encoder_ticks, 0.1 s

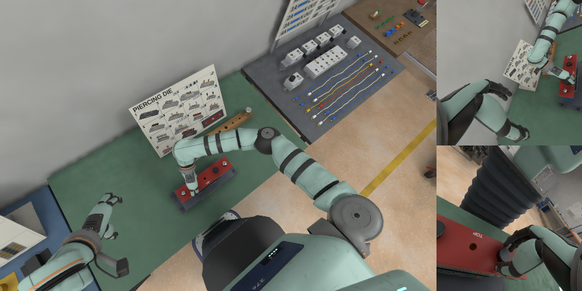R joints 70 20 -81 67 143 -94 -75, 383 4 988, 1 1 -100, -91 42 0, 32, tips 13 17 105, 21 62 106, 5 62 105. L joints 74 92 -50 131 115 -76 54, 381 224 1290, 0 0 -100, -87 50 0, 66, tips 12 0 104, 20 -79 105, 5 -79 105. Torso joints 415. Base. Camera 244 64 1844, 24 -27 -93, -60 -80 8
2848,2279,1127,2809,3672,974,1195,32,13,17,105,21,62,106,5,62,105,2886,3096,1485,3539,3351,1181,2664,66,12,0,104,20,-79,105,5,-79,105,415,0,0,2048

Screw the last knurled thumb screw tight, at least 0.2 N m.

2888,2187,1095,2700,3738,775,1056,33,12,17,105,21,63,106,6,62,105,2885,3096,1484,3540,3349,1183,2664,66,12,0,104,20,-79,105,5,-79,105,416,0,0,2048
